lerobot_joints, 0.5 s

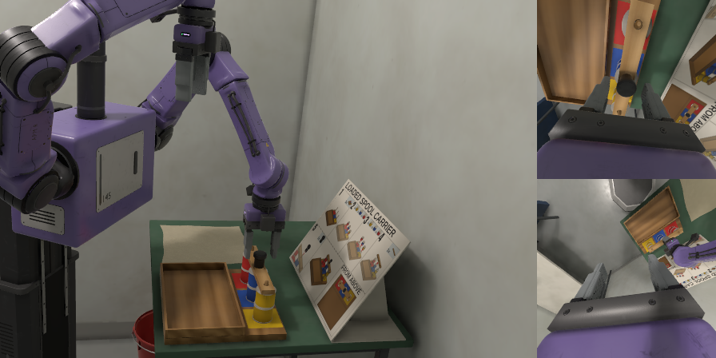R joints 158 28 75 84 30 -150 119, 339 -105 1371, 0 0 -100, -7 100 0, 73. L joints 150 -6 16 114 6 -42 -28, 446 129 952, 0 1 -100, 87 50 1, 56. Torso joints 761. Base. Camera 769 -1071 1569, -25 91 -32, 95 29 10
{"right_j1.pos": 157.6, "right_j2.pos": 27.6, "right_j3.pos": 74.6, "right_j4.pos": 83.9, "right_j5.pos": 30.0, "right_j6.pos": -149.8, "right_j7.pos": 118.5, "right_grip.pos": 77, "left_j1.pos": 150.3, "left_j2.pos": -6.4, "left_j3.pos": 16.4, "left_j4.pos": 113.5, "left_j5.pos": 5.7, "left_j6.pos": -42.2, "left_j7.pos": -27.7, "left_grip.pos": 59, "t1.pos": 761.3, "forward.pos": 0.0, "left.pos": 0.0, "turn_left.pos": 0.0}

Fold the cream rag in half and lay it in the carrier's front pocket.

{"right_j1.pos": 143.4, "right_j2.pos": 27.2, "right_j3.pos": 88.3, "right_j4.pos": 93.1, "right_j5.pos": 13.2, "right_j6.pos": -138.4, "right_j7.pos": 107.8, "right_grip.pos": 53, "left_j1.pos": 153.0, "left_j2.pos": -4.7, "left_j3.pos": 16.9, "left_j4.pos": 113.0, "left_j5.pos": 7.2, "left_j6.pos": -46.9, "left_j7.pos": -26.7, "left_grip.pos": 53, "t1.pos": 760.9, "forward.pos": 0.1, "left.pos": 0.0, "turn_left.pos": 0.0}
